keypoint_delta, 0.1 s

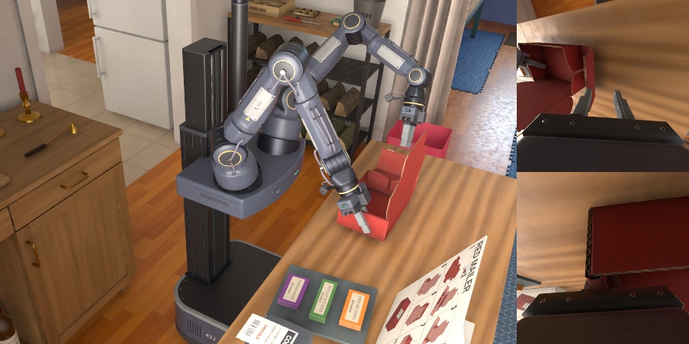R 353 963 1184, 48 82 -30, 53 -1 85, 13. L 525 865 1511, -14 88 -46, 53 46 71, 40. Base. Camera 990, 2 55 83, 100 -3 0

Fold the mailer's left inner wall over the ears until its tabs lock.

R499509500503497496503497496 L500500499 B500500500
